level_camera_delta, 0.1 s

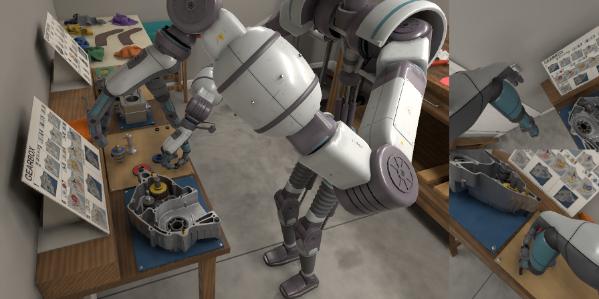R -169 877 1014, -3 100 -1, -82 -3 -56, 2, tips 25 42 133, 27 74 135, 9 56 78. L -156 374 548, 0 100 0, 94 0 35, 119, tips 22 14 152, 30 -130 154, 6 -130 154. Base. Camera 895, 2 61 79, 100 -3 0

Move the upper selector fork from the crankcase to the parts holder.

R500499500500500500498t501504499i501494497m500500500 L500500500 B500500500
